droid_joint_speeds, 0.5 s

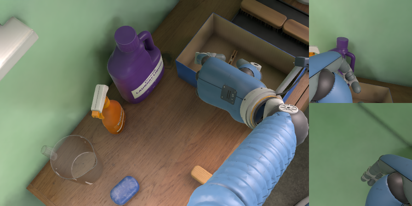R joints 131 99 49 135 16 28 -20, 645 -398 471, 66 75 -9, 75 -66 -6, 154, tips 26 -17 196, 37 167 199, 7 168 200, -22 168 194. L joints 113 16 50 117 28 54 -10, 677 -87 210, 24 -62 -75, -94 -34 -2, 12, tips 30 -48 176, 31 -102 178, 11 -70 120, -18 -65 106. Torso joints 330. Camera 446 335 1162, 32 -21 -92, -79 -60 -13

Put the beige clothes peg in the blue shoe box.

[0.00, 0.00, 0.00, 0.00, 0.00, -0.01, 0.00, 0.00, 0.000, 0.000, 0.000, 0.000, 0.000, 0.000, 0.000, 0.000, 0.000, 0.000, 0.000, 0.000, -0.03, 0.09, 0.00, 0.08, -0.13, 0.02, 0.06, 0.92, 0.000, 0.000, 0.000, 0.000, 0.000, 0.000, 0.000, 0.000, 0.000, 0.000, 0.000, 0.000, 0.000]
